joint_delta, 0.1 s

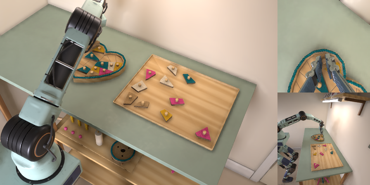R joints -3 59 31 62 -15 47 -36, 690 292 82, 18 32 -93, 88 -48 0, 13. Torso joints 324. Base. Camera -189 -450 974, 58 30 -75, 50 -87 4

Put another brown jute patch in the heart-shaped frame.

R499505501495499501494487 B500500500
